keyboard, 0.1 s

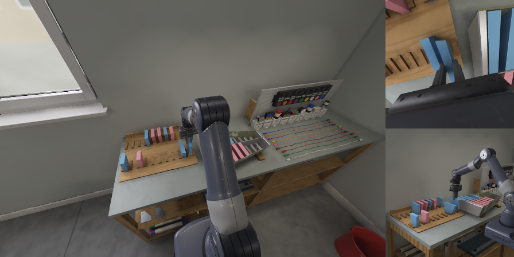R -25 618 588, 0 100 1, 96 0 27, 19. Base. Camera 760, 0 65 76, 100 0 0

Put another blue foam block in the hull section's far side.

> d5 r25 w1 x2
